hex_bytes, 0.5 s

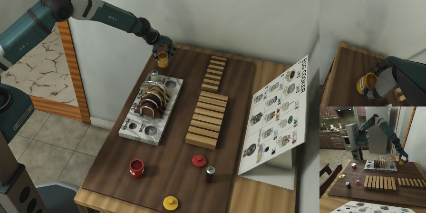R 11 983 1218, 0 100 0, 84 0 54, 42, tips 15 17 124, 22 75 125, 4 74 125. Base. Camera 1066, 0 73 68, 100 0 0

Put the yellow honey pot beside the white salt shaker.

31A66875A7F18099CEB6D800800800800800800800800800800800800
